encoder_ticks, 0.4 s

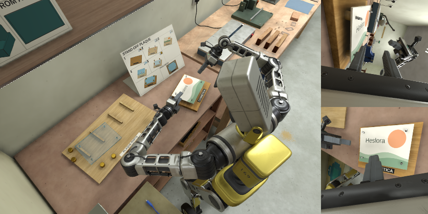R joints 86 52 -70 89 -69 80 -3, 503 -180 168, 10 57 -81, 67 -64 -37, 0. L joints 64 50 -87 111 13 7 -35, 458 -1 100, 36 -93 -10, 5 -9 100, 39. Torso joints 391. Base. Camera -90 514 1030, 48 -33 -81, -57 -82 0
3024,2644,1250,3065,1266,2957,2012,0,2779,2612,1056,3313,2196,2125,1651,39,391,0,0,2048

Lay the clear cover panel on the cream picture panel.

3024,2644,1250,3065,1266,2957,2012,0,2810,2622,1041,3328,2201,2120,1668,39,391,0,0,2048
